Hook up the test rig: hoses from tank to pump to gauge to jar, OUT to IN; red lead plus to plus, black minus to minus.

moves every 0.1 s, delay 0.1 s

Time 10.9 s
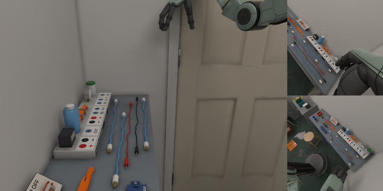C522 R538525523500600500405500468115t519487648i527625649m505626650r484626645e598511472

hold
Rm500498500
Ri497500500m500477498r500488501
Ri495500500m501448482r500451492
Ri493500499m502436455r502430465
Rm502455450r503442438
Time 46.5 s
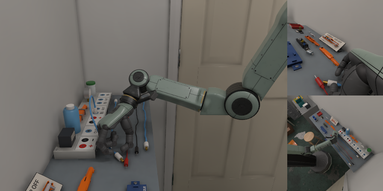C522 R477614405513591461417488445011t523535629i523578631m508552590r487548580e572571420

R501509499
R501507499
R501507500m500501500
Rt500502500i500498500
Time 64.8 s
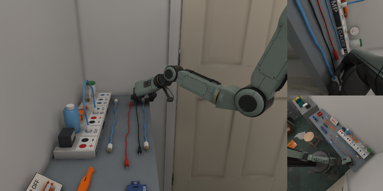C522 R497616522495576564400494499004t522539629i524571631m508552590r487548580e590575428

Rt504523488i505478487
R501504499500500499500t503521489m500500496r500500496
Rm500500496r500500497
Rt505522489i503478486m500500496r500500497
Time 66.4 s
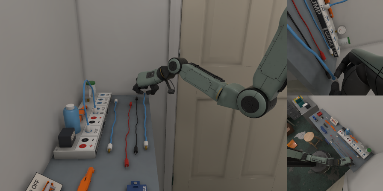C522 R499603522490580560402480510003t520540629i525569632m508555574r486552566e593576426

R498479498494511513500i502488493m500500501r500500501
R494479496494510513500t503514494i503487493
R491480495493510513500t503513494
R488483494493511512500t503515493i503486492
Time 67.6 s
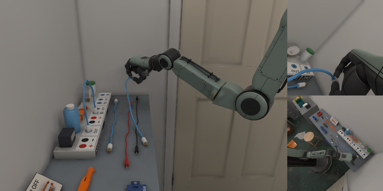C522 R483583514469584544445446564002t520541629i525569632m508554576r486552567e586575424

R481494492492511511500
R481495492492511511500
R481495492491511511500
R481497491491511511500
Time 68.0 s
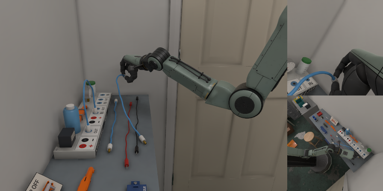C522 R474580511461584539467448579002t520541629i525569632m508554576r486552567e580573424

R480498492491511511500
R481501492491511511500
R481501491490510511500
R481503491490510511500
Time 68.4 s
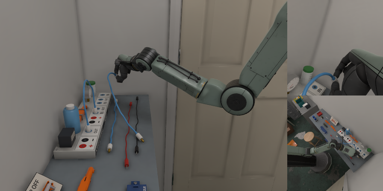C522 R465580507453581535489456589002t520541629i525569632m508554576r486552567e573570425

R481505492490510511500
R482508492490509511500
R484511492490509511500
R486513493490509512500
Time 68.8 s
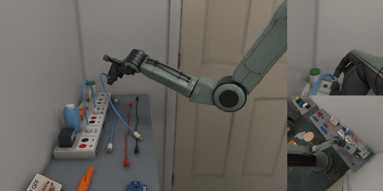C522 R456583503444577530509470595002t520541629i525569632m508554576r486552567e566568425

R487516494490509512500t506520489i504480486m500501499
R489518496490508512500t505516492i503484489r500500499
R490519497490508512500t504512494i502487492
R491521498490508512500
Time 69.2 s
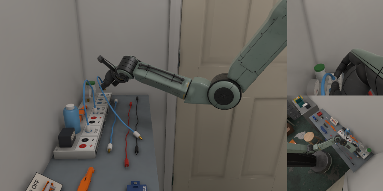C522 R450590500434570527526488596003t521540630i524569632m508555575r486552567e562566425

R491521500491507512500t503514493i503487492
R491520501494505509500m500499501r500500501
R491519502t503516492i503485491
R494513502t504518491i503483489
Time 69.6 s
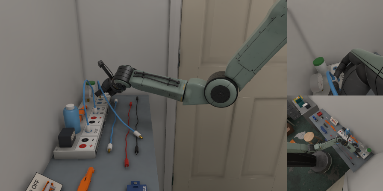C522 R446599500426562526536503593002t521540629i525569632m508554575r486552567e559564426

R498505501t503516492i502485491
Rt503515492i503486491m500501499
Rt502513494i502488493
hold
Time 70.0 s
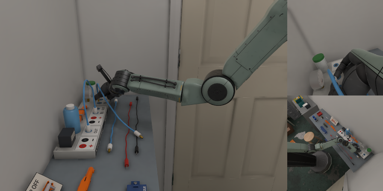C522 R445601501426563526536503593003t522540630i524569632m508554575r486552567e559563426

Rm500500501
hold
hold
hold
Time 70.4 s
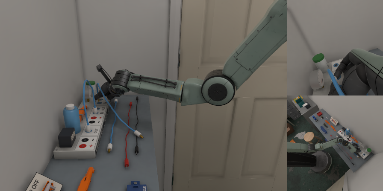C522 R445601501427563526536503593003t522539630i524569632m508555576r486552567e559563426

hold
hold
hold
hold
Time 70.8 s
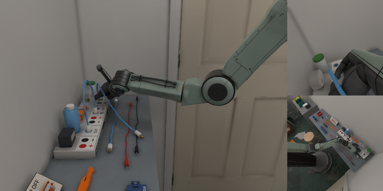C522 R445601501427563526536503593003t522539630i524569632m508555576r486552567e559563426

hold
hold
hold
hold
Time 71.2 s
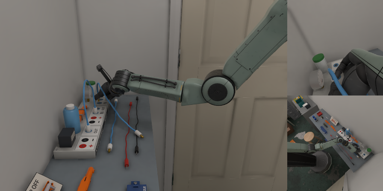C522 R445601501427563526536503593003t522539630i524569632m508555576r486552567e559563426

hold
hold
hold
hold
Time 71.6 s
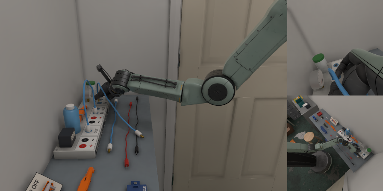C522 R445601501427563526536503593003t522539630i524569632m508555576r486552567e559563426

hold
hold
hold
hold
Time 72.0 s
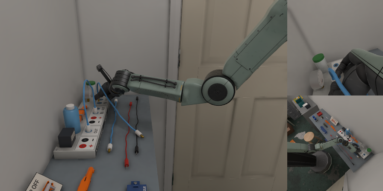C522 R445601501427563526536503593003t522539630i524569632m508555576r486552567e559563426

hold
hold
hold
hold
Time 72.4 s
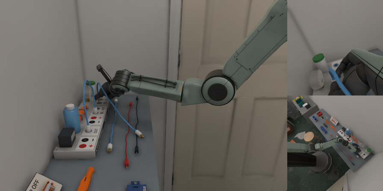C522 R445601501427563526536503593003t522539630i524569632m508555576r486552567e559563426

hold
hold
hold
hold
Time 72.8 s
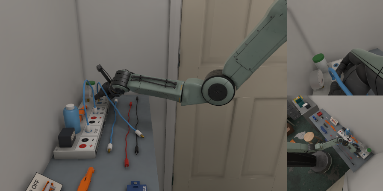C522 R445601501427563526536503593003t522539630i524569632m508555576r486552567e559563426

hold
hold
hold
hold
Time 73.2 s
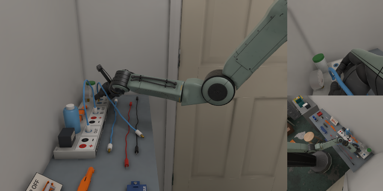C522 R445601501427563526536503593003t522539630i524569632m508555576r486552567e559563426

hold
R501502500499500501500
R503505500t501513493
R502505500499500501500
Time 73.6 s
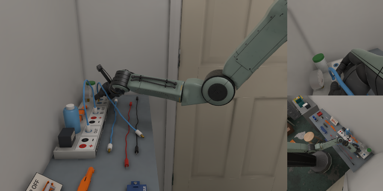C522 R445602501426562525536504593003t522539630i524569632m508555576r486552567e559564426

R501503500
R500503500
R500504500
R500504500
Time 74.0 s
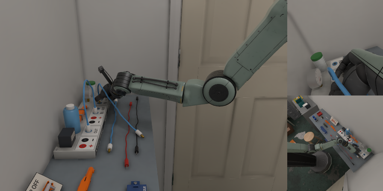C522 R445603501426562525536505593003t521540629i524569632m508555576r486552567e560564426

R500504499
R500504499t502515493i503486492
Rt503517491i504484490
Rt503520490i504482489
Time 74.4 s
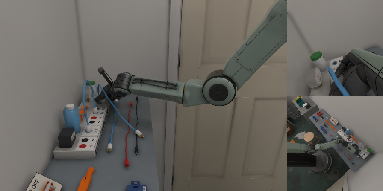C522 R445604501425562525536505593003t521540629i524569632m508555576r486552567e559564426

Rt503522488i504480487
Rt504524486i505478485
Rt504526485i505476483
R500505500t504527484i505475482
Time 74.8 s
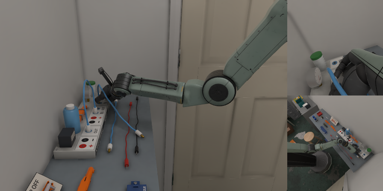C522 R445604501425562525535505593002t521540629i525569632m508555576r486552567e559564426

R500507500
R501509500
R501510500
R500508501
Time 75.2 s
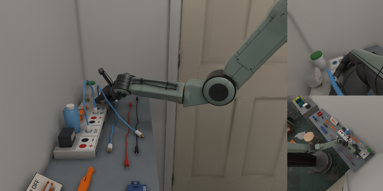C522 R445605501425561525535505593002t520540629i525569632m508555576r486552567e559564426

hold
hold
hold
hold
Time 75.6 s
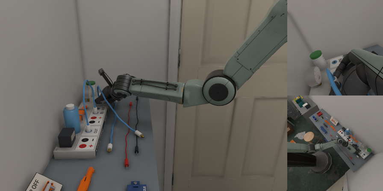C522 R445605501425561525535505593002t520540629i525569632m508555576r486552567e559564426

R500504500
R501501500t504521489i504480487
Rt501507497i501493496
R500501500t500499500i501500500
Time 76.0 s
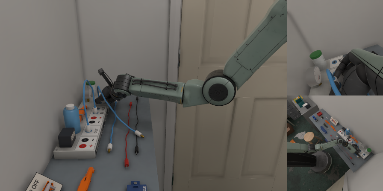C522 R445605501425562525535505593002t520540629i524569632m508555576r486552567e559564426

Ri500501500
Rt500499500
Rt500499500i499501500
Rt500497500i500503500
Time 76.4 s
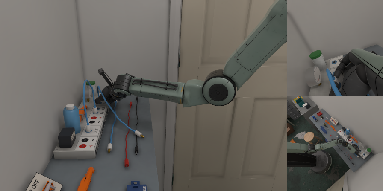C522 R445605501426562525536505593005t520539629i524570632m508555576r486552567e559564426

Rt501495500i500507499m500499504r500498503
Ri499506499m500498508r500497507
Rt501500500i499502499m500498509r500497508
R500499500500500499500t501502499m500499508r500499507
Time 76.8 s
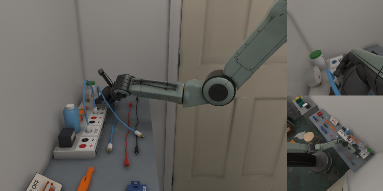C522 R445606501426562525535505593011t521534629i524576631m508553582r487549572e559564426

R499495500500499495500t501503499m500500505r500500505
R498490500499499492500t501502500r500500504
R497488501499500490500m500500502
R497490501499500490500
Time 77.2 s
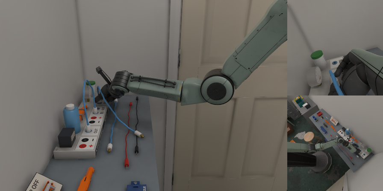C522 R445603501431568524535503594008t522537629i523576631m508552588r487549579e556562427

R498494500500500494500
hold
hold
Ri500498500
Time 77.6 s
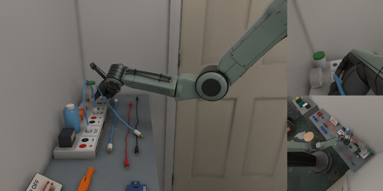C522 R444601501436573524535500594007t522537629i523576631m508552589r487549580e554560428

Rt500504500i501494500
hold
Ri501494500
Rt500503500i501494500
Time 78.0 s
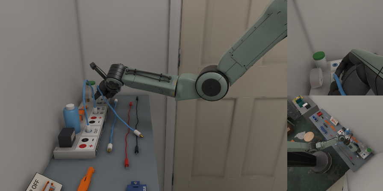C522 R444601501436573524535500594001t522541629i524570631m508552589r487549580e554560428

Ri501494500
Rt500503499i501494499
Rt500504500i501494499
Rt500505500i500497499
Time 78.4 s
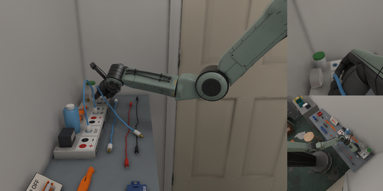C522 R445601501436573524535500594000t523542629i525565632m508552589r487549580e554560428

Rt500504498i500495497
R500500500t501510494i502489493m500500497r500500497
Rt501512493i503487492m500500496r500500496
hold
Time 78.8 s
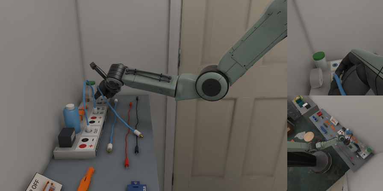C522 R445601501436573524535500594000t524544629i527563631m508552587r487549578e554560428

R499501500t500511495i501489494m500500496r500500497
R499504500m500500496r500500497
R500507500m500500496r500500497
R500510500t500512494i501488493m500500496r500501497
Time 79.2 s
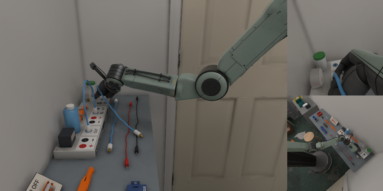C522 R444601501436573524535500594000t524544629i527563631m508552582r487549574e554560428

R500513500m500500496r500501497
R501515500t500513494i501487493m500501497r500501497
R501517500t500513494i501487493r500501498
R502519500t500514493i502486492m500501500
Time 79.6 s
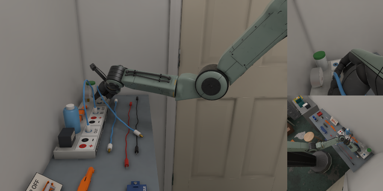C522 R444602501435572524535500594000t524544628i526563630m508553578r486550570e553559428

R502520500m500500501r500501501
R502521500t500515493r500500501
Ri503486492
Rt501516493i503485492
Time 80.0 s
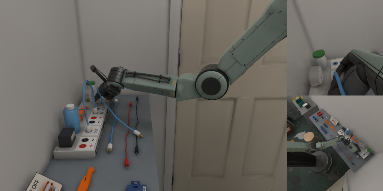C522 R444604501435572524535500594000t524544627i525562629m508553578r486551570e553559428

hold
Rt501517493i503484492
R501515499
R501508499t501518492i504483491r500500499
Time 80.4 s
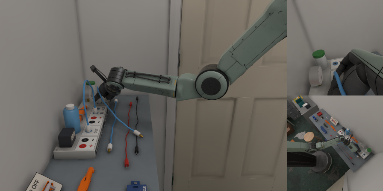C522 R444604501435572524535500594000t524544627i526562629m508553578r486550570e553559428

R501500499
R500499500t501519491i504482489m500501499r500501499
R500498500t501519490
Rt500513493i502489492m500500502r500499502
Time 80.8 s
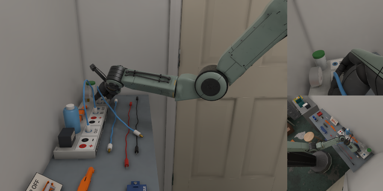C522 R444603501436573524535500594000t524545628i525562630m508554578r486551569e554560428

R500500500t499501498i500503498m500498505r500499506
Rt498493501i498512500m500498509r500499507
Rt498491501i497513500m500499509r500499507
Rt499492501i497511501m500501506r500499505
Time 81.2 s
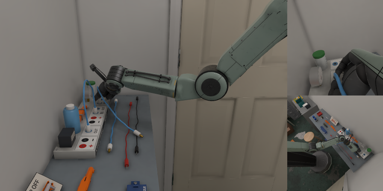C522 R444603501436573524535500594003t522540628i524573630m508551587r487549577e554560428

Rt500496500i499504500m500501503r500499503
Rt501500500
Ri500499500
R503499498t500499500i500501500
R508497497t500498500
